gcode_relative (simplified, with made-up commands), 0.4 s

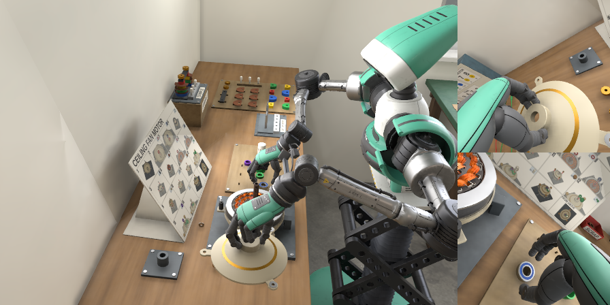R 439 -23 25, 0 0 -100, 100 1 0, 48, tips 15 15 124, 23 78 125, 6 78 125, -10 40 66, -21 40 59. L 465 503 220, 0 1 -100, -97 -24 0, 39, tips 15 -20 124, 24 -73 126, 6 -74 125, -10 -43 56, -22 -42 51. Base. Camera 456 1283 926, 7 -85 -52, -99 -10 3

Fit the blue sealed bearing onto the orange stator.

T1 G91 G1 X0.2 Y-0.3 Z-9.0
T2 G91 G1 X0.0 Y0.0 Z0.0 A0.0 B0.0 C0.0 S23.3
